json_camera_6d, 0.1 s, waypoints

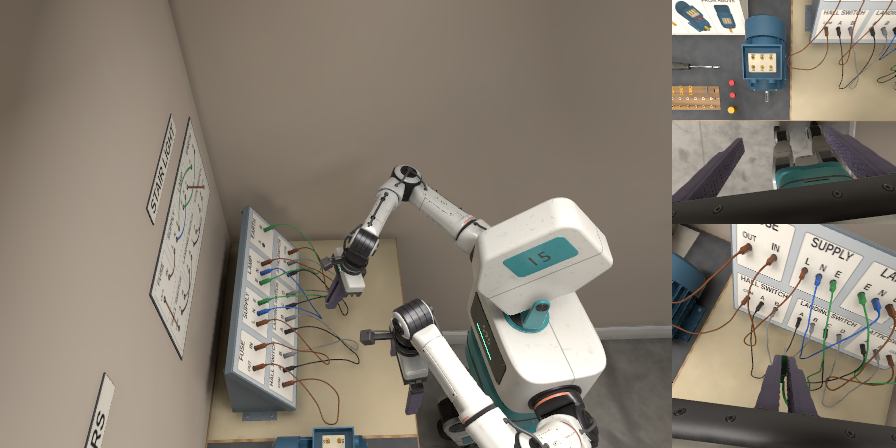R -14 216 1604, -32 65 69, -26 -76 60, 10. L 148 343 1275, 2 65 76, -17 -75 64, 128. Base. Camera 2427, -2 -65 -76
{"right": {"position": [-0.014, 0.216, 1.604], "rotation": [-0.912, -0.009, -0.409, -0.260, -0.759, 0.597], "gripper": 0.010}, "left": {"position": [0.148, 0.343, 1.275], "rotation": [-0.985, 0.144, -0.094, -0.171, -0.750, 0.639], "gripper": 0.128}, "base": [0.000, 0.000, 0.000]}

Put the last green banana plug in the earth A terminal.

{"right": {"position": [-0.058, 0.138, 1.661], "rotation": [-0.934, -0.012, -0.358, -0.203, -0.806, 0.557], "gripper": 0.000}, "left": {"position": [0.148, 0.343, 1.275], "rotation": [-0.985, 0.144, -0.094, -0.171, -0.750, 0.639], "gripper": 0.128}, "base": [0.000, 0.000, 0.001]}
